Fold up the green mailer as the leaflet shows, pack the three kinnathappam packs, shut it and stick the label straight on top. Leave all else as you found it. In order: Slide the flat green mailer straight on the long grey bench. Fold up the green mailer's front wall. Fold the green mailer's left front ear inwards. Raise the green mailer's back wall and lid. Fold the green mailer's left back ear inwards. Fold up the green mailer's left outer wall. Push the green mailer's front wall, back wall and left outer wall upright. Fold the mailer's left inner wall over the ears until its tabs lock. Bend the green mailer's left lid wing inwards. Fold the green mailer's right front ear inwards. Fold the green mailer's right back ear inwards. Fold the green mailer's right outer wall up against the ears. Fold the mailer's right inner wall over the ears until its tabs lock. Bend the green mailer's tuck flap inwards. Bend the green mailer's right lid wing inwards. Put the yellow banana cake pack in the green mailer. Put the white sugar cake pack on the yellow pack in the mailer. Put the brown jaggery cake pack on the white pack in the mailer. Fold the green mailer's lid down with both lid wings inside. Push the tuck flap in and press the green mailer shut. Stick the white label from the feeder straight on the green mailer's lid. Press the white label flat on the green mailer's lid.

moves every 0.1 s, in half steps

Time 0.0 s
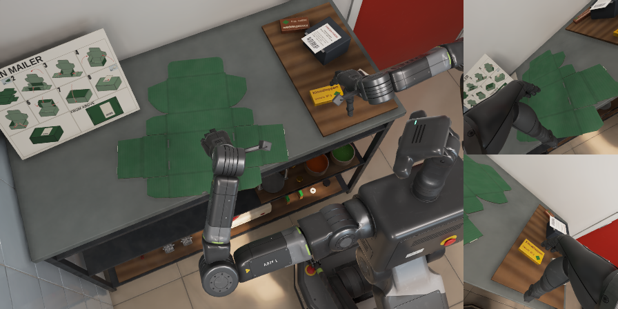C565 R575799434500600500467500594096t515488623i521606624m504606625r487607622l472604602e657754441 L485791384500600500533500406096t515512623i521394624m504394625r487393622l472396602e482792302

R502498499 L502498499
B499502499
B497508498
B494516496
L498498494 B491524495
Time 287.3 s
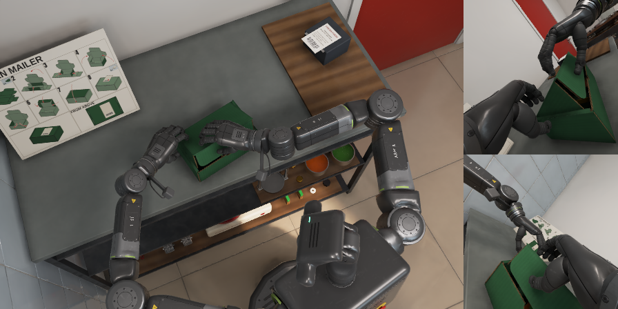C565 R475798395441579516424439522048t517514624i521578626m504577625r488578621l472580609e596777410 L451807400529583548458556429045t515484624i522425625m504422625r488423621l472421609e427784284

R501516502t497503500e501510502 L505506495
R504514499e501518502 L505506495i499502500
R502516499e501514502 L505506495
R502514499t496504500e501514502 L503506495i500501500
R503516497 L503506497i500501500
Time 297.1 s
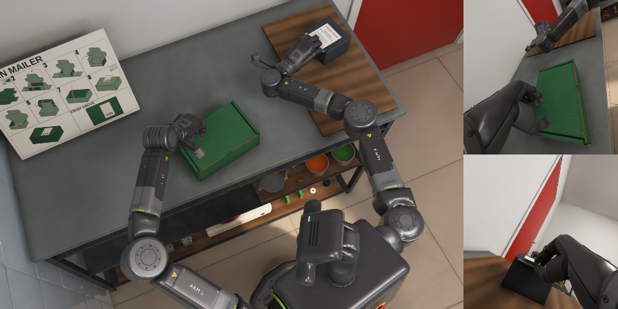C565 R557807494551555566547418532000t515541623i521552625m504554625r487553622l472551609e585791409 L464800402504600503454504412029t515475624i521431625m504431626r488430621l472428609e442755303

R519438509t501508498
R519436509i499492497r500499499 L501496498
R521436511e507466502
R519434508t500508497m501497498l501499500e506464500
R508422500500498500500e508460498
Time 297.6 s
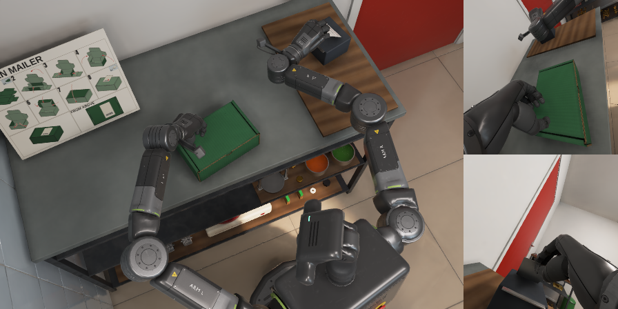C565 R561791497551555566547418532000t515541623i520552625m504553625r487551621l472549609e589783410 L464800402504600503454504412029t515475624i521431625m504431626r488430621l472428609e442755303

R494416485500492500500e512462499
R471434460500482500500e527466499
R452464436502470499500e540480502
R440488421502462499500e546486500
R435496418500460500500
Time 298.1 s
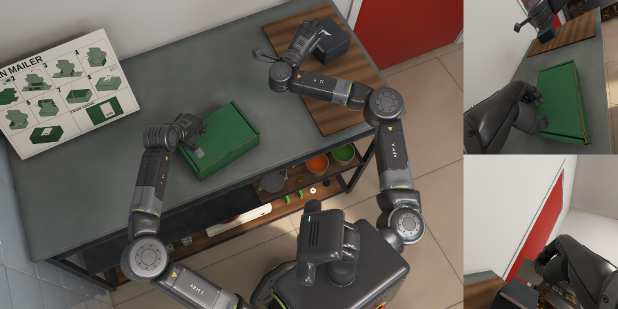C565 R551780485535555576539418541000t515541623i520552625m505553625r487551621l473549609e597775410 L464800402504600503454504412029t515475624i521431625m504431626r488430621l472428609e442755302

R435498418500460500500
R432500416500458500500
R433498418500458500500e516498500
R432498416498458501500e510494499
R435498418498460501500e504494499
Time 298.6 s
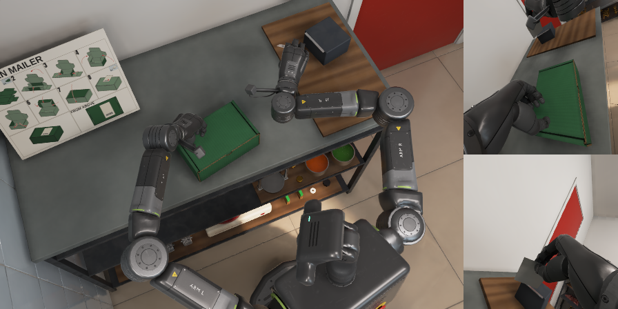C565 R533781465507555583522418553000t515541623i520552625m505553625r487551621l473549609e603774410 L464800402504600503454504412029t515475624i521431625m504431626r488430621l472428609e442755303

R435498420500460500500e502498499
R433498420500458500500e496498499
R433500420500458500500e494500500
R433498420500458500500e494498500
R433498420500460500500e490500501
